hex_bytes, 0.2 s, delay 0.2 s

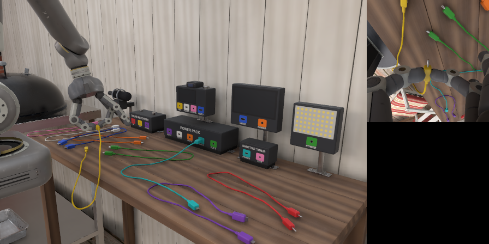R -287 279 985, 24 97 -6, 90 -20 40, 6, tips 0 -16 157, 30 97 176, 0 13 159, -30 95 176. Base. Camera 392, 0 25 97, 100 0 0

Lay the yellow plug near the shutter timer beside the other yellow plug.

8EE7349897B48596A3FFF800800800800800800800800800800800800800800800
